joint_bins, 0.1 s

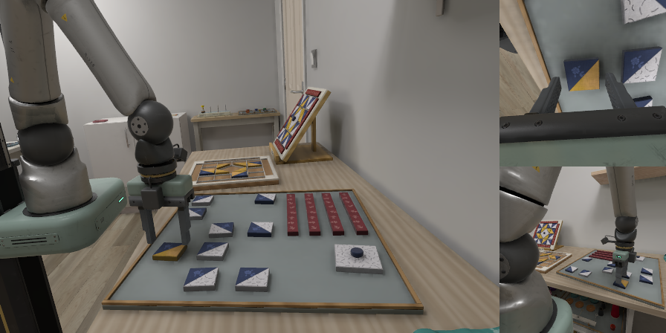R joints 56 21 25 132 -18 30 -94, 347 -204 46, 0 0 -100, 97 -23 0, 62. Torso joints 471. Base. Camera 502 -781 337, 2 96 -27, 100 -4 -7

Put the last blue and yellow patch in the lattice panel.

128 128 128 128 128 128 128 144 128 128 128 128
